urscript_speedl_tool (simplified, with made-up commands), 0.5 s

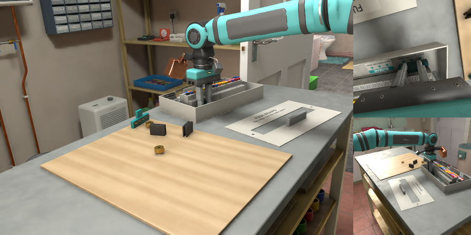R 75 334 1008, 1 100 0, -77 1 -64, 26. Base. Camera 377, -2 35 94, 100 6 0

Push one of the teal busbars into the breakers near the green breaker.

speedl(in_tool([-0.002, -0.001, 0.001, 0.00, 0.00, 0.00]), a=5)
rq_move(255)
set_base([0.000, 0.000, 0.000])
